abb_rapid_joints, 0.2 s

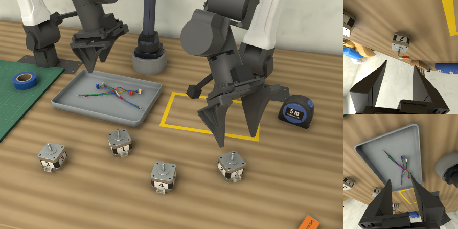R joints 65 -13 122 56 87 -14, 163 -89 93, 7 26 -96, -98 20 -2, 50. L joints 23 -18 135 34 129 50, 340 270 85, 59 43 -68, -60 80 -2, 68. Camera 797 250 509, -75 -17 -64, -22 97 0
T_ROB_R: MoveAbsJ [64.6,-13.1,121.9,56.0,87.3,-13.7], vmax, fine, tool0;
T_ROB_R: g_MoveTo 50.5;
T_ROB_L: MoveAbsJ [22.8,-18.0,135.2,33.7,129.0,49.9], vmax, fine, tool0;
T_ROB_L: g_MoveTo 67.7;

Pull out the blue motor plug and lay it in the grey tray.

T_ROB_R: MoveAbsJ [62.8,-12.8,114.2,62.8,86.8,-15.4], vmax, fine, tool0;
T_ROB_R: g_MoveTo 50.4;
T_ROB_L: MoveAbsJ [19.8,-23.6,132.3,39.8,127.4,46.3], vmax, fine, tool0;
